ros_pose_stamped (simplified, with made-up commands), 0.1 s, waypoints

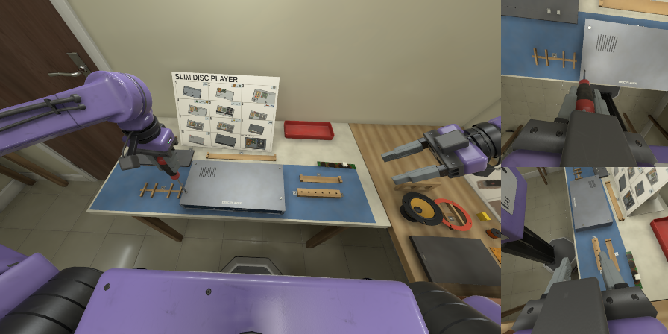R 361 -333 259, 3 71 -71, 100 -3 0, 55. L 380 241 208, 0 0 -100, -10 -100 0, 30. Base. Head 2 55. Camera 121 2 589, 57 2 -82, 4 -100 0
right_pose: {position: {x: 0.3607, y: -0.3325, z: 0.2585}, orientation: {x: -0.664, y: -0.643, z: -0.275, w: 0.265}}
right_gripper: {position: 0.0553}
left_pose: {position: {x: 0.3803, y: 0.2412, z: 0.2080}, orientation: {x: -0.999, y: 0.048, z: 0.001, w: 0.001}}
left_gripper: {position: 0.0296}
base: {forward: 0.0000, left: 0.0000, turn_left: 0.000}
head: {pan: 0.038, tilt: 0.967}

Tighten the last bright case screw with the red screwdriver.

right_pose: {position: {x: 0.3612, y: -0.3319, z: 0.2586}, orientation: {x: -0.663, y: -0.645, z: -0.274, w: 0.264}}
left_pose: {position: {x: 0.3806, y: 0.2400, z: 0.2050}, orientation: {x: -0.859, y: 0.512, z: 0.000, w: -0.002}}
left_gripper: {position: 0.0208}
base: {forward: 0.0000, left: -0.0001, turn_left: 0.000}
head: {pan: 0.034, tilt: 0.966}
